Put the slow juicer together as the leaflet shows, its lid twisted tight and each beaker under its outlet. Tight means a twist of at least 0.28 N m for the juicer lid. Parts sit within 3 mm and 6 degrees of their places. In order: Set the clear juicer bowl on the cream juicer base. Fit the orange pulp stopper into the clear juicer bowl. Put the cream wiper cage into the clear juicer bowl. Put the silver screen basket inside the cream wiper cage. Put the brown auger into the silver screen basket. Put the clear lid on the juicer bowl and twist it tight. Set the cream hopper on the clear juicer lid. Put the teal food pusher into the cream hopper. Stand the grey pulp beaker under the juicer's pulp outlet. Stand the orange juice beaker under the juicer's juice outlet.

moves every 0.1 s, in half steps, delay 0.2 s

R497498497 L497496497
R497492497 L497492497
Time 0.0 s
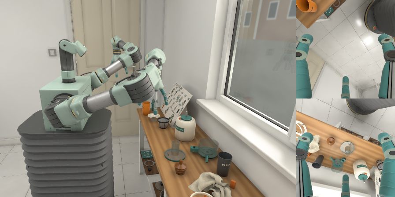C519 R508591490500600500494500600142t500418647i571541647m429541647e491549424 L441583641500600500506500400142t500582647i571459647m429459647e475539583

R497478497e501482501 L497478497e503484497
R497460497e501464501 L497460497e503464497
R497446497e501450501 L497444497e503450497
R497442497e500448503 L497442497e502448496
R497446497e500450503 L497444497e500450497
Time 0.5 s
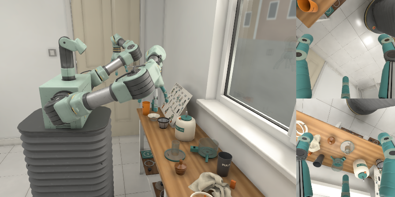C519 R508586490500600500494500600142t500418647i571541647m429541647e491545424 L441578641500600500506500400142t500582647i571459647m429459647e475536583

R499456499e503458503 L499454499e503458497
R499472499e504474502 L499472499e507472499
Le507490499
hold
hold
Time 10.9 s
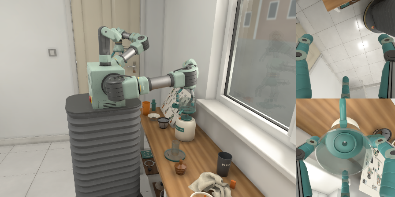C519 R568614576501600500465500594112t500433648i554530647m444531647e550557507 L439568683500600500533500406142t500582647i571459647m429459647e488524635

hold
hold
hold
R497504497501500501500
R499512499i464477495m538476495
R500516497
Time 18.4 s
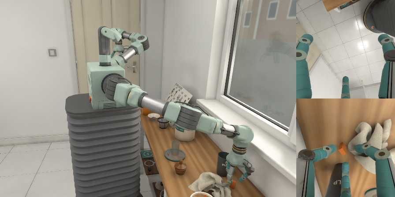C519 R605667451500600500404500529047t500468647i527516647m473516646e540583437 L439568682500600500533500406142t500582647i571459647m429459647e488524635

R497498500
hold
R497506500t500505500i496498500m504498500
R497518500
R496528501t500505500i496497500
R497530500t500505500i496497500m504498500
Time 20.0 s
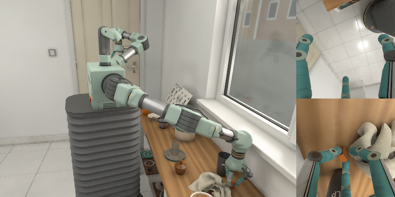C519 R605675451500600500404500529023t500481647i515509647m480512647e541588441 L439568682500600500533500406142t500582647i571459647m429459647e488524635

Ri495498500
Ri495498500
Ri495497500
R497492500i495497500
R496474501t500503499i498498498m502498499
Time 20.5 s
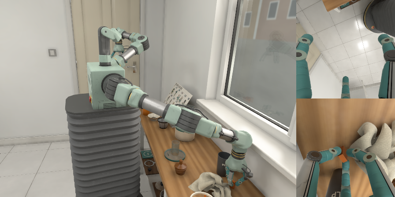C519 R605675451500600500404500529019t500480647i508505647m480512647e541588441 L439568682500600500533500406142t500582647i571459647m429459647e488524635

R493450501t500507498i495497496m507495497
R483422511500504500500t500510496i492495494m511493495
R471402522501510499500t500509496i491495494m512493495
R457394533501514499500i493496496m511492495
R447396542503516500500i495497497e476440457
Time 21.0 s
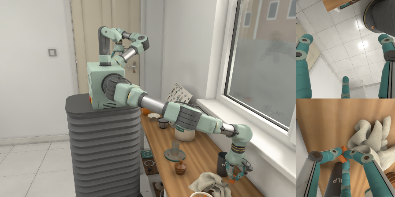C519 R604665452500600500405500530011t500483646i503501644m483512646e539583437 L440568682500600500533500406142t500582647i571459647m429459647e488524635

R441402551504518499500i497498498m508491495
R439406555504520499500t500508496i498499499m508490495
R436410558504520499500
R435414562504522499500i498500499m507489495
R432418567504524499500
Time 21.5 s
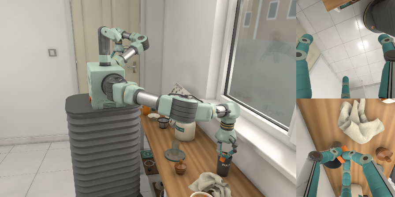C519 R591641463503600502410501544008t500483646i500500643m484512646e532569424 L439568682500600500533500406142t500582647i571459647m429459647e488524635

R430422569506526497500
R432424573504526496500
R432428573504526496500
R433430577504528496500i499500500m507488495
R433434580506528497500
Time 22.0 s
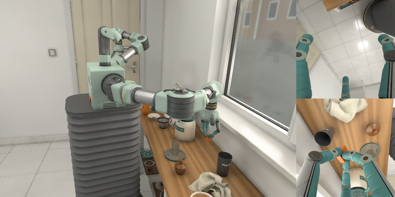C519 R575623480507600505421502561009t500483646i500500643m484512646e528563420 L439568682500600500533500406142t500582647i571459647m429459647e488524635

R431438584506530497500e529468539
R434440587504530496500t500507497i502501501m506489496
R434444590504530496500t500506498i503502502m505491497
R437450593504530496500t500507497i502502501m506491496
R438456597503530494500t500505498i500500499m504495498
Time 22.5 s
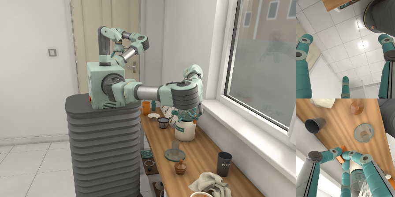C519 R560608499512599506438503578009t500483646i501500643m483511646e533556427 L439568682500600500533500406142t500582647i571459647m429459647e488524635

R442460602503530494500i500500499
R445466605503530494500i499499499m505495497
R449472609503530494500
R452482612502528496500i500500501m504495498
R459490613502528496500
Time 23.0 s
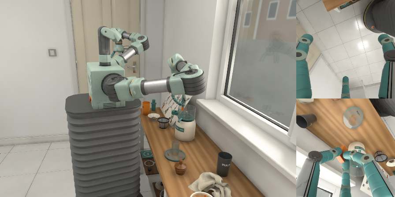C519 R546598523518598504459503591011t500482646i501501643m483511646e544549449 L439568682500600500533500406142t500582647i571459647m429459647e488524635

R466502615502526496500
R476510617503524494500
R486522616503524494500
R496532612502524493500
R506546608500522494500i499499499m505493497
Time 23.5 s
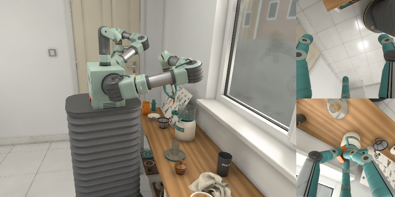C519 R538598552523597501480504598011t500483646i502501644m482511647e550545483 L439568683500600500533500406142t500582647i571459647m429459647e488524635

R514554602502518496500t500506497i498499498m506493496
R526564594502516496500t500507497i497498498m507492496
R533570584502514496500t500508497i497498498m508491496
R536572570502512496500t500508496i497498498m508490495
R535568555502510496500t500509496i497498497
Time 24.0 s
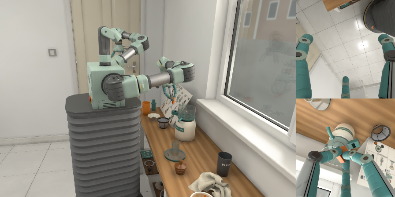C519 R541611577526597496497505600009t500483646i500500643m483511646e548552510 L439568683500600500533500406142t500582647i571459647m429459647e488524635

R526558530i497498498m509490495
R511544512501502499500
R501526499
hold
hold
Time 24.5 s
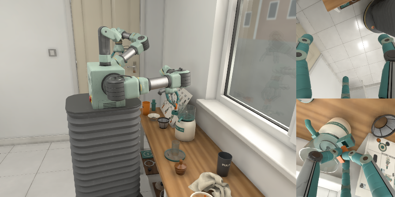C519 R547626587527596494503505600009t500483646i499500642m483511646e545563521 L439568683500600500533500406142t500582647i571459647m429459647e488524635

hold
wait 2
R500496497i498499498m508489494
R500496494
R500498494
hold
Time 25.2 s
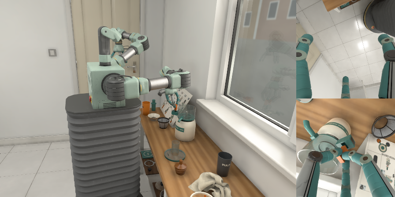C519 R547626587527596495503505600009t500483646i499500642m483511646e545564521 L439568683500600500533500406142t500582647i571459647m429459647e488524635

hold
Rt500505498i501501502m505492497
hold
R500496497500498503500t500506498i501501501m506491497
R504498496497494508500t500505498m505494498
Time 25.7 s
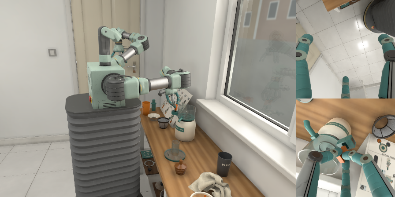C519 R548627586527596495503505600009t500483646i500500643m482511646e545564521 L439568682500600500533500406142t500582647i571459647m429459647e488524635

R506500494498494510500t500504498i501500500m504495498
R503502494498496507500
R499502496
R494502497
R492502497
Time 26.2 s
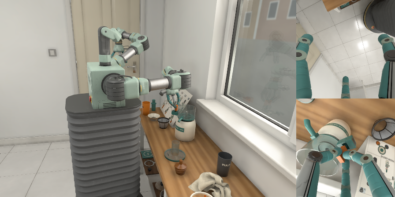C519 R548627586523597494499506600010t500482646i501501644m482511647e546565520 L439568682500600500533500406142t500582647i571459647m429459647e488524635

R490500495
R490500495
R492502497
R494502497500500503500
R500502497500500508500
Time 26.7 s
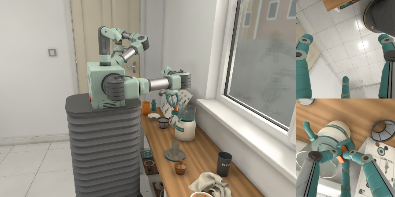C519 R547628586523597494500506600011t500482646i501501644m482511647e546565520 L439568682500600500533500406142t500582647i571459647m429459647e488524635

R507502496501500516500
R511502495501500521500
R510502496502500520500t500505499i499500500m506493497
Rt500505498i498499499m507492496
Rt500506498i497498498
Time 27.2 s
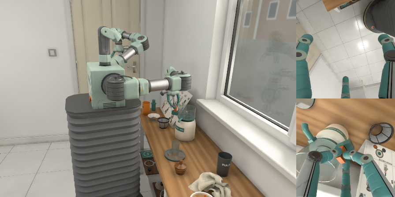C519 R548629586512599494499506600010t500483646i501501644m482512646e546567519 L439568682500600500533500406142t500582647i571459647m429459647e488524635

Rt500507497i497498497m508491495
Rt500508497i496498497m509490495
R500500497
R501502499498504504500
R503502500498506510500
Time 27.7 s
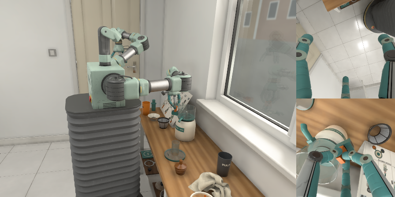C519 R548629586509599495499505600009t500483646i500500642m483512646e546568519 L439568682500600500533500406142t500582647i571459647m429459647e488524635

R503504503497508511500
R504504502497508511500
R503512500
R501518499498502504500
R500516497
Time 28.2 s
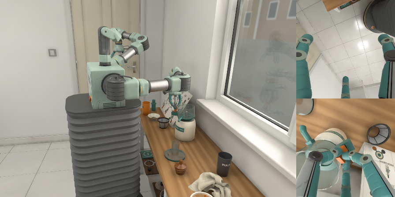C519 R549630587502600492503508600009t500483646i499500642m483512646e546569521 L439568683500600500533500406142t500582647i571459647m429459647e488524635

Rm508488495
hold
hold
R500500494
R500490494
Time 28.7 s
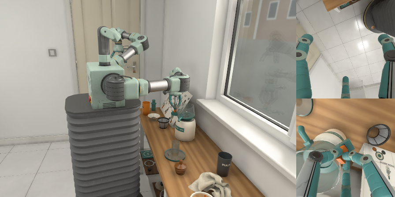C519 R549631587501600492503508600009t500484646i499500642m483512646e545569521 L439568682500600500533500406142t500582647i571459647m429459647e488524635

R500482494
R499474496
R497470497i498499499
R497470497
Rt500507497i500501501m508490496
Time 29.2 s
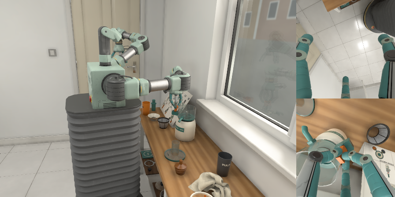C519 R549628587500600491503509600010t500483647i499500642m482511646e545567521 L440568682500600500533500406142t500582647i571459647m429459647e488524635

R497490497t500506497i501501501m506492496
hold
Rm507492496
Rt500505498i501500500m506494497
R497500497501498499500t500504498i502501501m505495498
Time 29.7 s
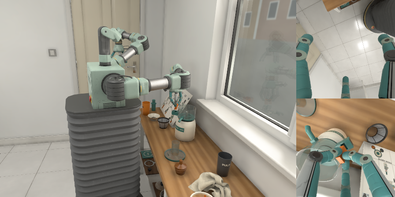C519 R549625587500600492503508600010t500483646i500500643m482511646e545565521 L439568682500600500533500406142t500582647i571459647m429459647e488524635

R494504497503494494500
R492508494506490492500
R489508494507488490500
R492508494506490492500
R496506496
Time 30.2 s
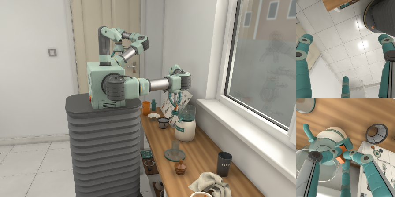C519 R548626587504600494499506600011t500482646i502501644m482511646e546566520 L439568683500600500533500406142t500582647i571459647m429459647e488524635

R499504496
R503502497
R504500499
R506500500
R504502499
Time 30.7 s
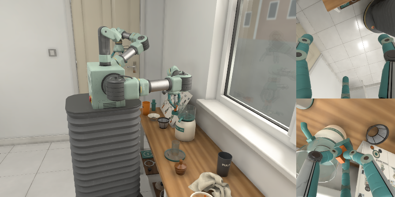C519 R548628586507600496496504600011t500482646i502501644m482511646e547567518 L439568683500600500533500406142t500582647i571459647m429459647e488524635

R504502499
R503502497500500497500
R499502499500500492500
R492504497500500486500
R487504498500500483500
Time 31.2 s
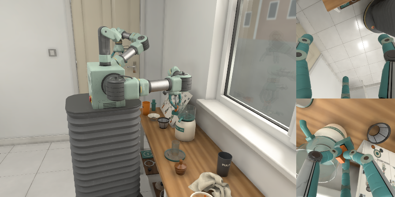C519 R550629587508600496496504600011t500482646i502501644m482511646e546568518 L439568682500600500533500406142t500582647i571459647m429459647e488524635

R489504497499500484500
hold
hold
hold
R497500497502502496500
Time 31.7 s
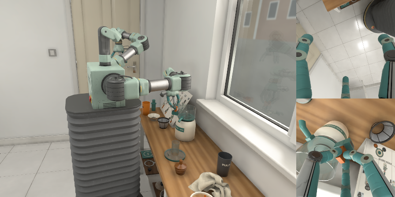C519 R548630587519598496496505600011t500482646i502501644m482511646e546567519 L439568683500600500533500406142t500582647i571459647m429459647e488524635

R494504497502502490500
R493506498502502487500
R493508498500502489500
R496512498500502492500
R497518497
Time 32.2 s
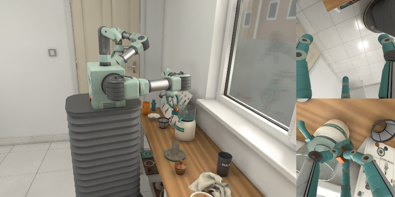C519 R548631587524597496498505600011t500482646i502501644m482511646e546567520 L439568682500600500533500406142t500582647i571459647m429459647e488524635

hold
R497504497
R497498497
hold
hold
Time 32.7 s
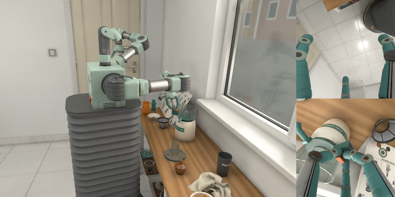C519 R548634587527596496499505600011t500482646i502501644m482511646e546569521 L439568682500600500533500406142t500582647i571459647m429459647e488524635

Rt500502499m503497499
Rt500501500m501500500
Rt500499500i501501500m499501500
Rt500497500i503502500m497501500
Rt500496500i504502500m496501500
Rt500492500i512507502m493503500
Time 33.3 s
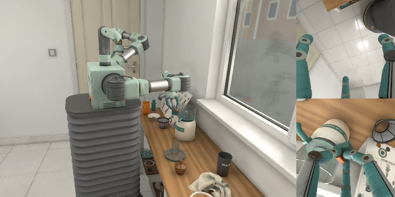C519 R547634587527596496499505600012t500481647i502501644m482512647e545569521 L439568682500600500533500406142t500582647i571459647m429459647e488524635

Ri518510502
Rt500496500i516509502m498501500
Ri514507502m501499500
hold
Ri503502501
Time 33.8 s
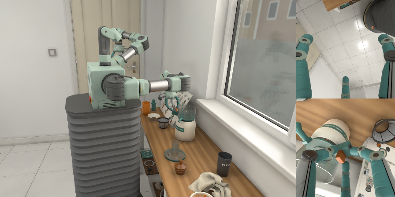C519 R547634587527596496499505600036t500473647i519511646m475515647e545569521 L439568682500600500533500406142t500582647i571459647m429459647e488524635

R499496496
R499492496
R500490497
R499490499
R499490499
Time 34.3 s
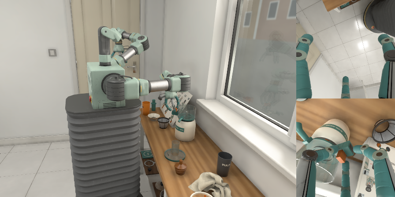C519 R547633587527596496499505600038t500473647i524514647m477514647e546569521 L439568682500600500533500406142t500582647i571459647m429459647e488524635

hold
hold
hold
R499470496t500496500i503502500m497502500
R499442490t500488500i510506500m489506500
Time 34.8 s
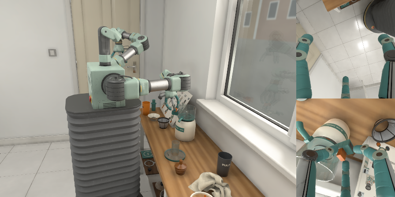C519 R547632587527596496499505600038t500473647i524514647m477514647e546568521 L439568682500600500533500406142t500582647i571459647m429459647e488524635

R501420466501502501500t500480500i517510500m482510500
R502422435t500475500i522512500m478512500
R505442404500502503500t500473500i524514500m476514500
R506466384501502504500t500473499i525514499m476514499
R508488377500504506500t500473499i525514499m476514499
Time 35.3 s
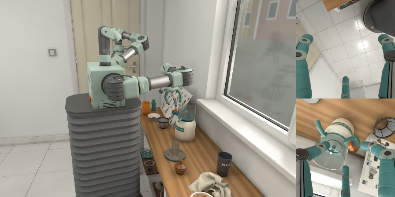C519 R548619579526596496500504600082t500450647i542524647m458524647e547560515 L439568683500600500533500406142t500582647i571459647m429459647e488524635

R508502374500504506500t500484500m483510499
R506512376500504506500
R506516376500504506500t500495500
R508520377500506506500t500497499
R508522377500506506500t500499499
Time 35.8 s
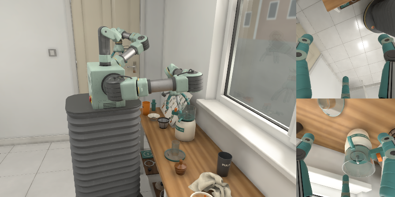C519 R550618550522597496502503600142t500420647i571541646m429541646e553558487 L439568682500600500533500406142t500582647i571459647m429459647e488524635

R508526377501506507500t500501500e478516375
R506528378501504507500e469518375
R506530378501504507500
R506530378501504507500
R507532380501506507500
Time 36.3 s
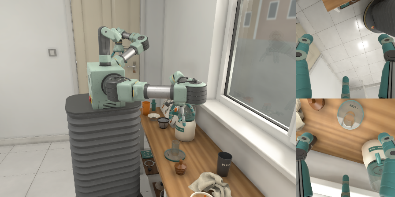C519 R552624521517598497506502600142t500418646i571541646m429541646e549563457 L439568682500600500533500406142t500582647i571459647m429459647e488524636

R507534380500506506500
R506536381500506506500
R506536381501504507500
R507536383501504507500
R507536383501506507500
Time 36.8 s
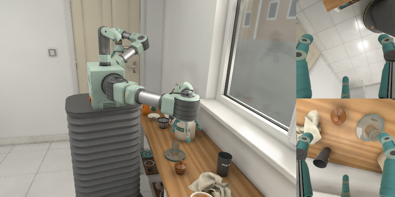C519 R554633493512599497510502599142t500418647i571541646m429541646e535569428 L439568682500600500533500406142t500582647i571459647m429459647e488524636

R506538384501506504500
R506538384501506504500
R506540384501504504500
R506540384501504504500
R506542384501504504500
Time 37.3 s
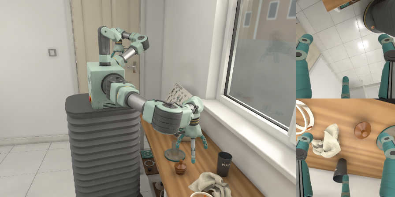C519 R556643465506600498514501599142t500418647i571541646m429541646e516572409 L439568682500600500533500406142t500582647i571459647m429459647e488524635

R507542386501504504500
R507542386501504504500
R506542387501504504500
R504544388
R504544394500502503500
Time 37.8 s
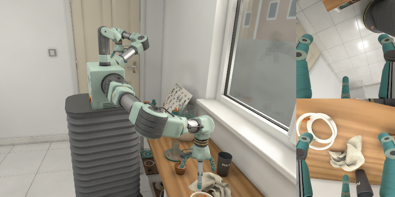C519 R558653437502600500517500599142t500418647i571541646m429541646e502572401 L439568682500600500533500406142t500582647i571459647m429459647e488524635

R504538414
R502530441
R501516472
R499504490
hold
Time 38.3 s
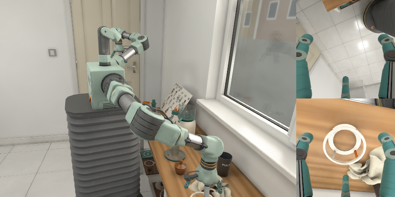C519 R560663416500600501518499598142t500418647i571541646m429541646e499572400 L439568682500600500533500406142t500582647i571459647m429459647e488524635

hold
hold
hold
R497496506
hold
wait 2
